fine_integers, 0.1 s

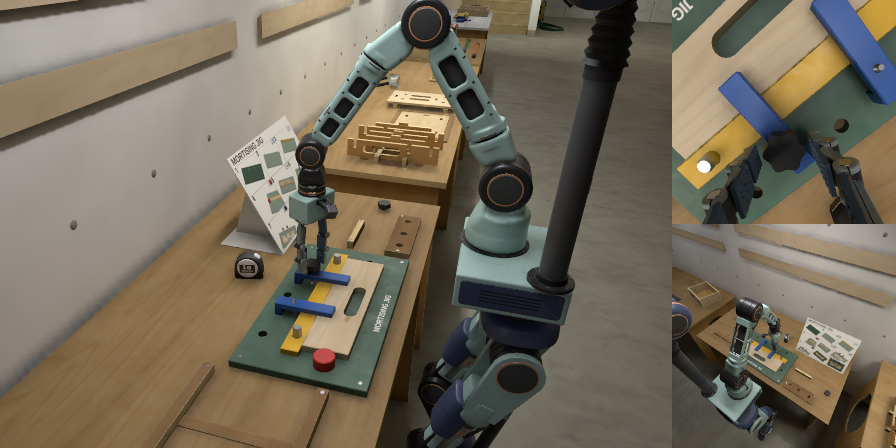R 444 42 926, 0 0 -100, 43 90 0, 54. Base. Camera 92 1099 1615, 24 -85 -47, -96 -28 2
44388,4185,92587,6876,30639,-57,5437,0,0,0

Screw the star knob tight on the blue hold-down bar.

44382,4187,92582,6899,30634,-54,1438,-18,-2,0
